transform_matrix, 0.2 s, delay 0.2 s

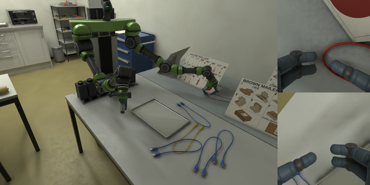R 719 -156 882, 0 0 -100, -89 45 0, 22, tips 0 -20 129, 12 19 130, -12 19 130. L 655 696 735, -1 -1 -100, 57 82 -1, 21, tips 0 20 129, 12 -19 131, -12 -18 130. Base. Camera 1433 -453 1479, -75 42 -51, 47 88 3
right matrix: -0.453 -0.892 -0.003 0.719 -0.892 0.453 -0.004 -0.156 0.005 0.000 -1.000 0.882; gripper: 0.022; thumb: 0.000 -0.020 0.129; index: 0.012 0.019 0.130; middle: -0.012 0.019 0.130
left matrix: -0.824 0.567 -0.006 0.655 0.567 0.824 -0.008 0.696 0.000 -0.010 -1.000 0.735; gripper: 0.021; thumb: 0.000 0.020 0.129; index: 0.012 -0.019 0.131; middle: -0.012 -0.018 0.130
base: 0.000 0.000 0.000

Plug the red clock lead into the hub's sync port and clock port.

right matrix: -0.453 -0.892 -0.003 0.719 -0.892 0.453 -0.005 -0.156 0.005 0.001 -1.000 0.882; thumb: 0.000 -0.020 0.130
left matrix: -0.824 0.566 -0.005 0.655 0.566 0.824 -0.007 0.696 0.000 -0.009 -1.000 0.721; index: 0.012 -0.019 0.130
